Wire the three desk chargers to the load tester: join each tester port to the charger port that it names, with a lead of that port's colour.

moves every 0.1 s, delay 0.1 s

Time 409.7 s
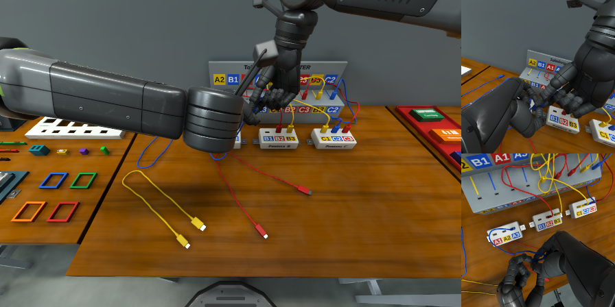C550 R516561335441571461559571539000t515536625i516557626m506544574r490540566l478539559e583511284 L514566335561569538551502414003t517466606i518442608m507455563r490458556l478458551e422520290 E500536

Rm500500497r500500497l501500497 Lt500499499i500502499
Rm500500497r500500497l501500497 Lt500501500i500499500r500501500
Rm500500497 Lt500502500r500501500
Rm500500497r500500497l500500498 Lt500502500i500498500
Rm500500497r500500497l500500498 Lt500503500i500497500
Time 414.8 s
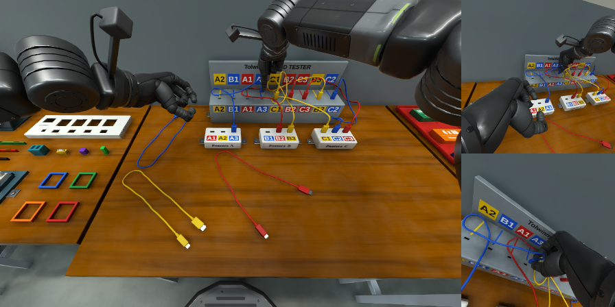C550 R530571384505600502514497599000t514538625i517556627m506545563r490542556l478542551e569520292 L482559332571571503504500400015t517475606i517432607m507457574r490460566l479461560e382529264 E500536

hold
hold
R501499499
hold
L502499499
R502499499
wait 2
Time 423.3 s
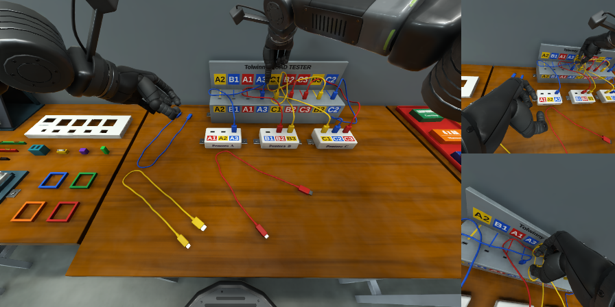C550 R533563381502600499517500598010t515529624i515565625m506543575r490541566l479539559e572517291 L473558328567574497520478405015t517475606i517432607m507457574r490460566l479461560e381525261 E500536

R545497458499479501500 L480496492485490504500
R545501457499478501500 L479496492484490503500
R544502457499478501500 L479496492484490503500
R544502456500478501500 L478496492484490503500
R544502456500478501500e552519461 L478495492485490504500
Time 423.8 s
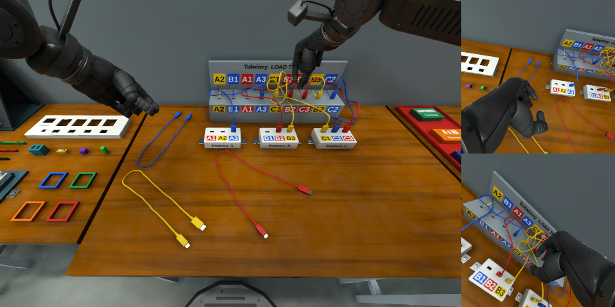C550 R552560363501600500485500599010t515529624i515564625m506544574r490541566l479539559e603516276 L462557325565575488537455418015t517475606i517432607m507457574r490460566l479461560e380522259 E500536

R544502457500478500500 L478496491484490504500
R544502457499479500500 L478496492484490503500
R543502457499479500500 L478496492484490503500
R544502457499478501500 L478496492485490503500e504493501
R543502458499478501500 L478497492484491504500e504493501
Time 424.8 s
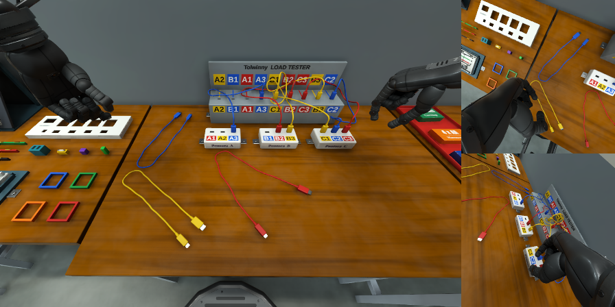C550 R590562325500600501426499567010t515529624i515564625m506544574r490541566l479539559e634538241 L442554318564572472562431464015t517475606i517432607m507457574r490460566l479461560e382519259 E500536

R504499495 L496499498
hold
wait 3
L499499499
L498499499
hold
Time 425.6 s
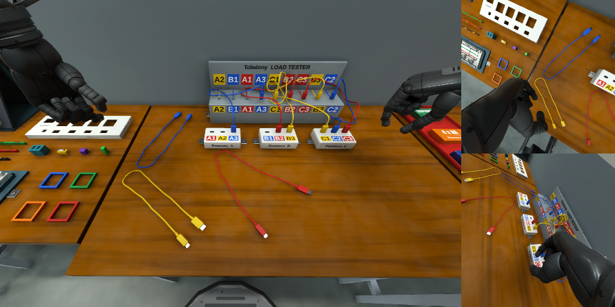C550 R594563322500600500423500564010t515529624i515564625m506544574r490541566l479539559e635539239 L440554317564571470564429471015t517475606i517432607m507457574r490460566l479461560e382518259 E500536

hold
R499498499
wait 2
R499499499 B500503504
B499513514
B498527530
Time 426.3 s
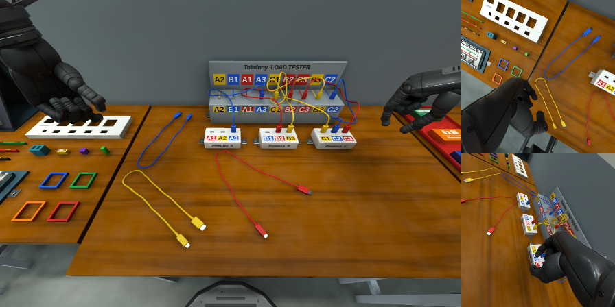C550 R593562322499600500423500564010t515529624i515564625m506544574r490541566l479539559e635539239 L439553317564571470564429470015t517475606i517432607m507457574r490460566l479461560e382518259 E500536

B496541545
L492501499 B494552558
B493560566
B492563570
B492564570
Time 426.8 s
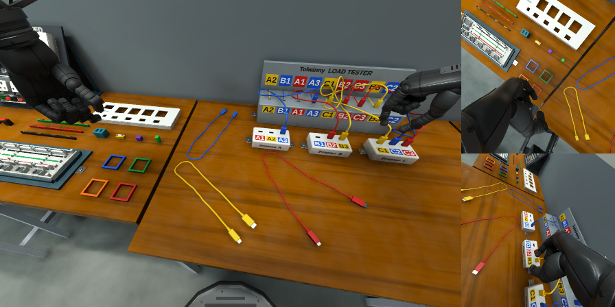C550 R593562321500600500423500563010t515529624i515564625m506544574r490541566l479539559e635539238 L438554317564570470564429471015t517475606i517432607m507457574r490460566l479461560e381519258 E500536

B493558565
B494551558
B495541546
B497528531
B499513515
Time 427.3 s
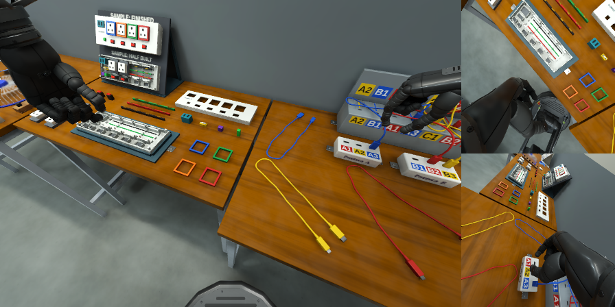C550 R594562321500600500423500564010t515529624i515564625m506544574r490541566l479539559e637539238 L440554317565570470564429470015t517475606i517432607m507457574r490460566l479461560e383519259 E500536

hold
hold
hold
hold
hold
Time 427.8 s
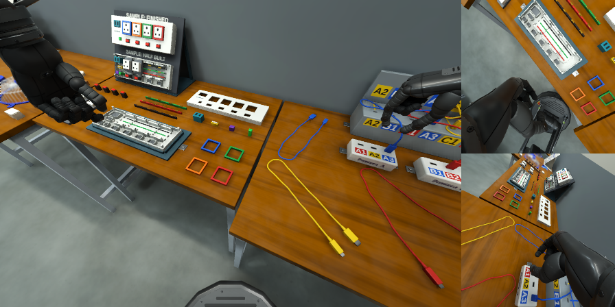C550 R593563322499600500423500564010t515529624i515564625m506544574r490541566l479539559e634539239 L439553317564571470564429470015t517475606i517432607m507457574r490460566l479461560e381518259 E500536

hold
hold
hold
Rt500499501i500501501 L500499499
Rt500492502i499510502
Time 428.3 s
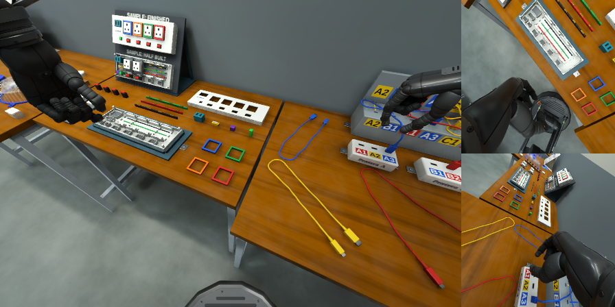C550 R593562322500600500423500564010t515529624i515564625m506544574r490541566l479539559e635539239 L439554317564571470564429471015t517475606i517432607m507457574r490460566l479461560e382519259 E500536

Rt500479502i499524502
Rt500467500i500534499
Rt500467497i501531496
Ri501518496
hold
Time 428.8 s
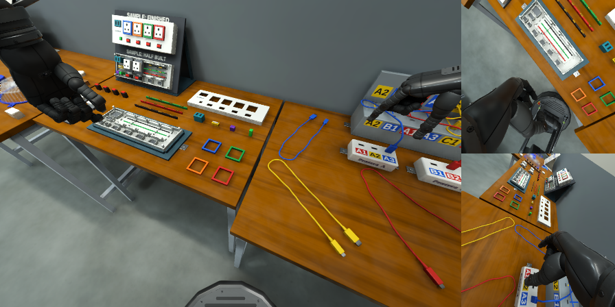C550 R593562322500600500423500564058t515498626i515598626m506543574r490541566l479539559e635539239 L439554317564571470564429470015t517475606i517432607m507457574r490460566l479461560e382519259 E500536

hold
hold
hold
Lt500501502i499498504
Lt501508511i498489513
Lt500521517i497475517
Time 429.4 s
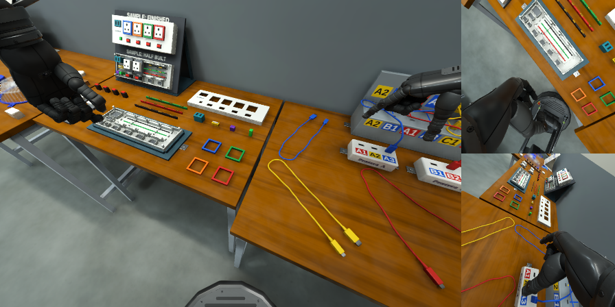C550 R593562322500600500423500564071t515488623i516605623m506543574r490541566l479539559e635539239 L439554317564571470564429470017t517475608i517430610m507457574r490460566l479461560e382519259 E500536

Lt499531514i499468511
Lt499528506i501479503
Lt498516500i501488498
Lt498508499
hold
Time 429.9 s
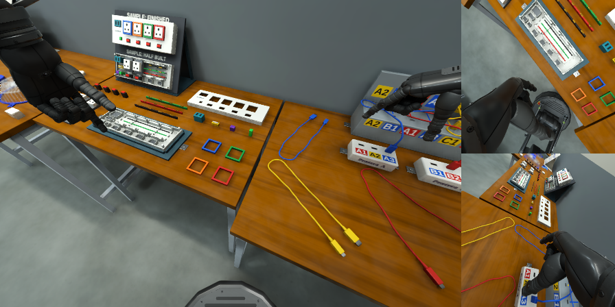C550 R593562322500600500423500564071t515488623i516605623m506543574r490541566l479539559e635539239 L439554317564571470564429470068t516510624i515396624m507457574r490460566l479461560e382519259 E500536

Li500499500
R499499500t500507501i500491502 Lt500492501i500509502
R499502505t500513501i500485502 Lt500486501i500516502
R499506511t500515500i500483496 Lt500484501i500516501
R500510517t500512495i500487491 Lt500487500i500512500
R500512521t500512488i500489484 Lt500487500i500512500
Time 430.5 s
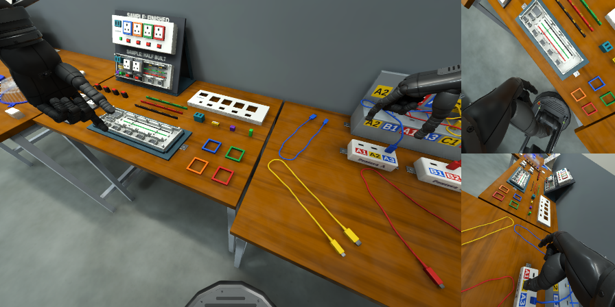C550 R593564324500600500423500564052t515500624i516590625m506543574r490541566l479539559e635539240 L439554317564571470564429470051t515499624i515409625m507457574r490460566l479461560e382519259 E500536

R500514526t501511484i501490487 Lt500486500i500513500
R499516529t501510487i501490492 L500499498t500487500i500512500
R499518531t501511493i501490498 Lt500490500i500512500
R500518531t500510497i500494499 Lt500491500i500511500
R500518531t501511499i501495500e487497527 Lt500492500i500505500
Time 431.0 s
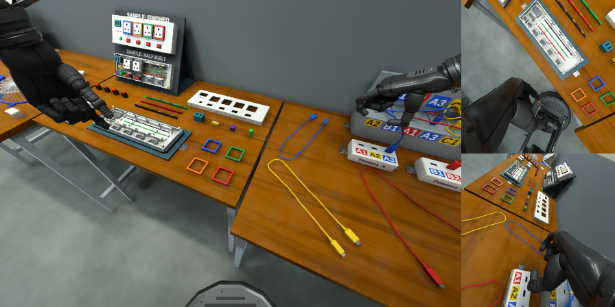C550 R593571336499600499423500563025t517518607i517573608m506543574r490541566l479539559e631538250 L439554317564571470564429471023t515480624i515427625m507457574r490460566l479461560e382519259 E500536

R499518531t500502500i500499499 Lt500499500
R499517531t500498500i501496499m500500499r500500499l500500499 Lt500497499i500507499m500500499r500500499l500500499
R499517530t500497500i500497500m501500500r500499500l500499500 L499499498t500499500i500503500m499500500r499500500l500501500
R500517529t500502500 Lt500498500l500501500
R500517527t501504500m500500501r500500501l500500501 Lt500491498i501507498m500500498r500500499l500500499
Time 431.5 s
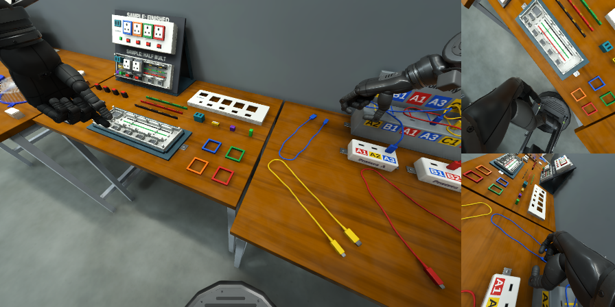C550 R593580352499600499423500563017t517523606i518567607m506543574r490541565l479539559e624538262 L439554317564571470564429470012t515474624i515437625m506457574r490460566l479461559e382519259 E500536

R500516526t500503500 Lt500498500i500499500m500499500r501500500l500499500
R500515525t500503499i501495499m500500499r500500499l500501499 Lt500495499i500505499m500499500r500500499l500499500
R499515524t500501500i500499500m500501500r499500500l501500500 L500499499500501500500t500502501i499496501r500500501l500500501
R499515523t500502499i500498499m500500499r499500500 Lm500500501
R500515522t500500501i499502500m500500501r500500501
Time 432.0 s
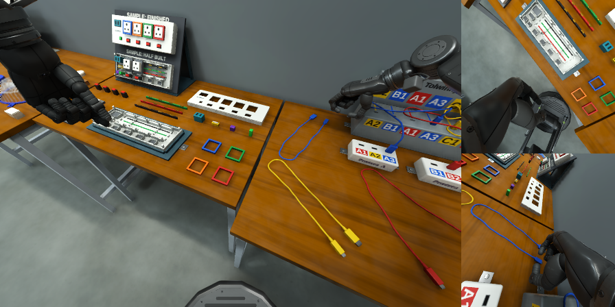C550 R594589364499600500423500563010t517528606i518563607m507543574r490540565l478539559e615542275 L439554316564571470564429470006t515469623i516439625m506456574r490460565l478461559e382519258 E500536

R500515520 L500499498
R500513519i500502501
R500512517 Li500499500
R500509514t500500499 L500499499501500500500
R499507510
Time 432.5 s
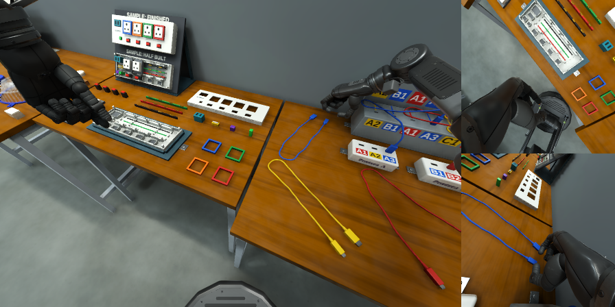C550 R594596375499600500423500564011t517528607i518566608m507543574r490540566l479539560e603547286 L439554316564571469564429470009t515470624i515436625m506456575r490460566l478461560e382519258 E500536

R499503505
hold
hold
hold
hold
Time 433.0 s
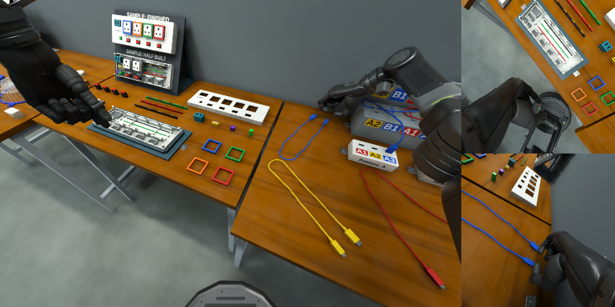C550 R594598378499600500423500563011t517528606i518566608m507543574r490540566l479539560e593550291 L439554316564571470564429469009t515471624i515436625m506456575r490460566l478461560e382519258 E500536

hold
hold
R500499497
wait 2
R499498497
hold
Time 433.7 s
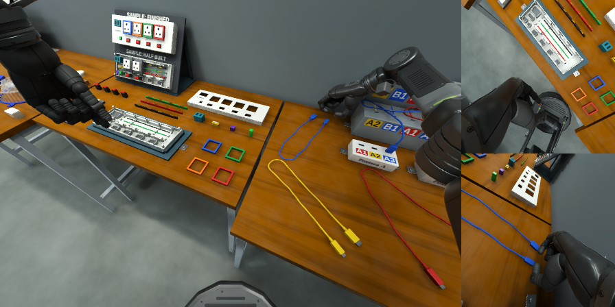C550 R594598378500600500423500564011t517528606i518566608m507543574r490540566l479539560e594550291 L439554316564571470564429469009t515471624i515436625m506456575r490460566l478461560e382519258 E500536

R499500498
R499508498
R499516498500500499500
R499519498
R499517498
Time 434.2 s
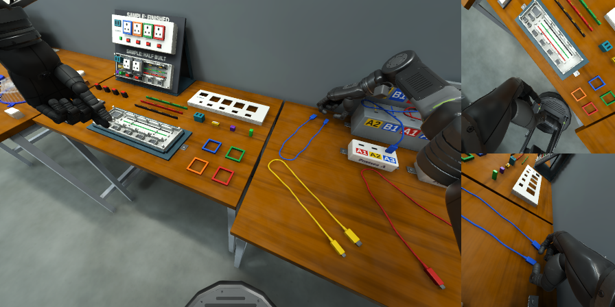C550 R594601377500600500423500564011t517528606i518566608m507543574r490540566l479539560e596551290 L439554316564571470564429469009t515471624i515436625m506456575r490460566l478461560e382519258 E500536

R499514498
R500511498
R500507498
hold
hold
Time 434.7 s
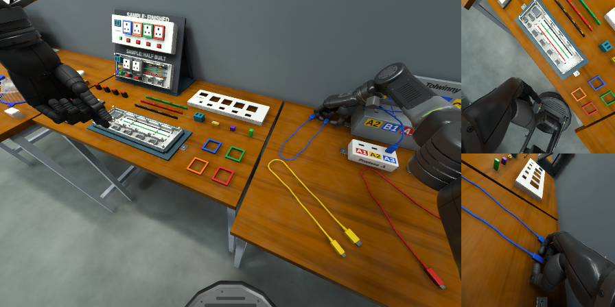C550 R594608378500600500423500564011t517528606i518565608m507543574r490540566l479539560e595555291 L439554316564571470564429469009t515471624i515436625m506456575r490460566l478461560e382519258 E500536

Rt500502500i500497500
Rt500504500i500495500
Rt500504500
Rt500503500i500496500
Rt500502500i500496500
Rt500502500i500496500
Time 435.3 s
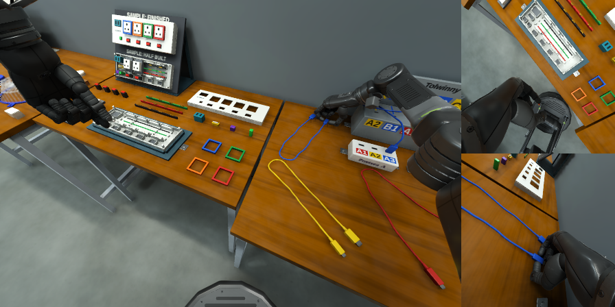C550 R594608378500600500423500564005t517532606i518561607m507543574r490540566l479539560e595555291 L439554316564571470564429469009t515471624i515436625m506456575r490460566l478461560e382519258 E500536

Rt500502500i500496501
Rt500500499i500499499m500500499r500500499
Rt501504497i501496497m500500497r500500497l500500498
Rt502508495i502493495
R500499498m500500497r500500497l501500497
